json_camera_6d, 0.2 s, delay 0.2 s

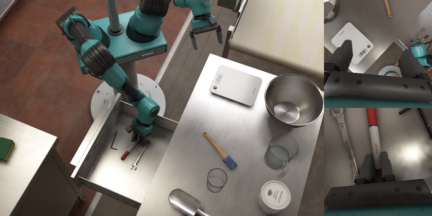R -126 157 1912, -34 82 46, -82 -50 27, 16. L 186 -264 1595, 22 91 34, -97 24 -1, 94. Camera 1774, 0 -48 -88
{"right": {"position": [-0.126, 0.157, 1.912], "rotation": [-0.450, 0.284, -0.847, -0.824, -0.497, 0.271], "gripper": 0.016}, "left": {"position": [0.186, -0.264, 1.595], "rotation": [0.087, 0.329, -0.940, -0.971, 0.239, -0.007], "gripper": 0.094}}

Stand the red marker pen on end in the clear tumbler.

{"right": {"position": [-0.111, 0.143, 1.861], "rotation": [-0.562, 0.238, -0.792, -0.769, -0.504, 0.395], "gripper": 0.000}, "left": {"position": [0.186, -0.264, 1.595], "rotation": [0.087, 0.329, -0.940, -0.971, 0.239, -0.007], "gripper": 0.094}}
